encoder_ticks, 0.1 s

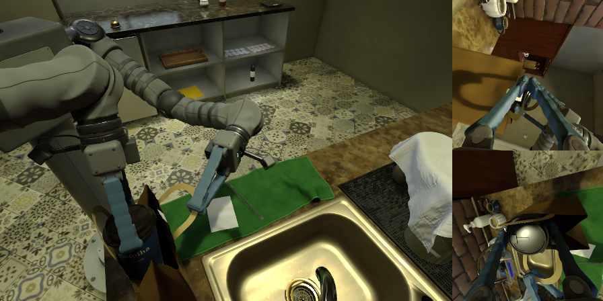R joints 109 23 -100 88 -137 119 147, 625 -149 302, 31 -31 -90, -74 51 -43, 91. L joints 59 4 -19 55 -114 90 -2, 707 -56 300, 9 -98 -17, 2 -17 98, 1. Camera 889 -241 684, -38 62 -69, 86 51 -2
3289,2312,915,3050,485,3404,3722,91,2719,2093,1831,2673,752,3075,2030,1

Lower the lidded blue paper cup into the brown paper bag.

3290,2311,915,3051,484,3405,3723,80,2720,2093,1830,2673,751,3075,2031,0
